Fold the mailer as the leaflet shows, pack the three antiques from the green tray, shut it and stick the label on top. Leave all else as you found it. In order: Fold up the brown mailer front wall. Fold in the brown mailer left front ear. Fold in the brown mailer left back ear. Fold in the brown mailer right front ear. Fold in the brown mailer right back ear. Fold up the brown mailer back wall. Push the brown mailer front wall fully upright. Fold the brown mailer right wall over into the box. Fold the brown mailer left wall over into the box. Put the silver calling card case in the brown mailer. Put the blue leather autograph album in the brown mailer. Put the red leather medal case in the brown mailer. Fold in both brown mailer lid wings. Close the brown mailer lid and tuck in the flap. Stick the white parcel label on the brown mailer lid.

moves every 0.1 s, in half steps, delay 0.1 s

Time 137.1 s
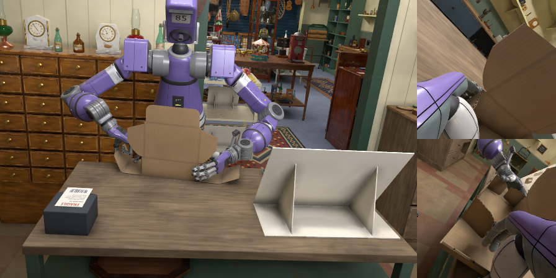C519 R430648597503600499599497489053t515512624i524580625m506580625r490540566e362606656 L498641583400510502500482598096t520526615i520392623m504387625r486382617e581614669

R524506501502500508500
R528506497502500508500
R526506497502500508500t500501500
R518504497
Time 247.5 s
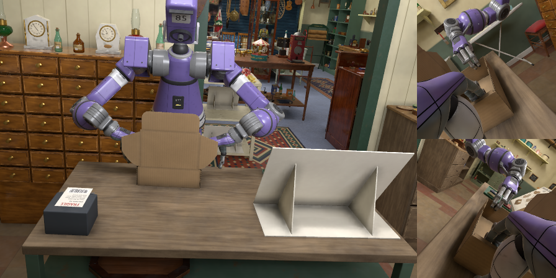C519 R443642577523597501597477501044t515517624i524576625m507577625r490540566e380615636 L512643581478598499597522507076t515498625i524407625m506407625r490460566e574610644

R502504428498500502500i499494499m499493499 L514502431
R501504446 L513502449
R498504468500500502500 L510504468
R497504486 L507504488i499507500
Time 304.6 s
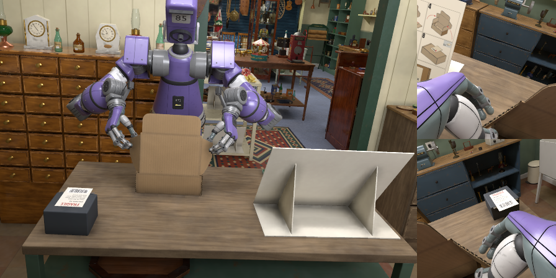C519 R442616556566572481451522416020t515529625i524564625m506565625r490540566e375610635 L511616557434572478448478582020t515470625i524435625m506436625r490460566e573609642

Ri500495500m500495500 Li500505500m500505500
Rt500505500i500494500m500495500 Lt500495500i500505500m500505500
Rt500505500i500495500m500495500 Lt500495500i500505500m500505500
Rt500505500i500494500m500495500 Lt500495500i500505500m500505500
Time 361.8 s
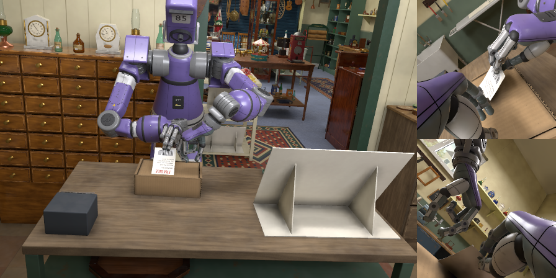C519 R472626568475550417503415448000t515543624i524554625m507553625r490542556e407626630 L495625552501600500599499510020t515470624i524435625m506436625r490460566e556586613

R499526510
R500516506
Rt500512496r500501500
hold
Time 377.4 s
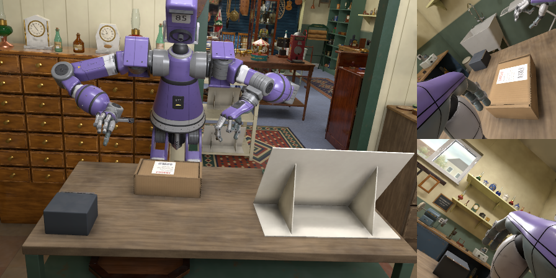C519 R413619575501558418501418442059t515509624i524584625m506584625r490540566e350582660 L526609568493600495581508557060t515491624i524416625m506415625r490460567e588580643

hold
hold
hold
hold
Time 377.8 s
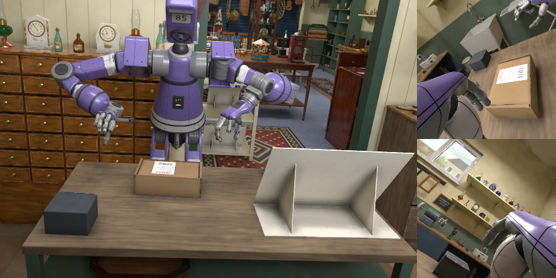C519 R413619575501558418501418442059t515509624i524584625m506584625r490540566e350582660 L526609568493600495581508557060t515491624i524416625m506415625r490460566e588580643

hold
hold
hold
hold
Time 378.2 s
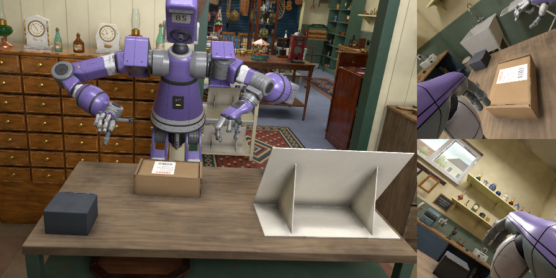C519 R413619575501558418501418442059t515509624i524584625m506584625r490540566e350582660 L526609568493600495582508557060t515491624i524416625m506415625r490460567e588580643

hold
hold
hold
hold
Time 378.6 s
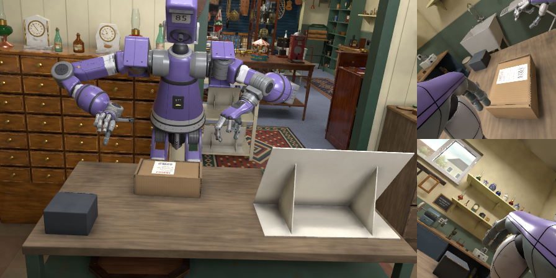C519 R413619575501558418501418442059t515509624i524584625m506584625r490540566e350582660 L526609568493600495582508557060t515491624i524416625m506415625r490460567e588580643

done
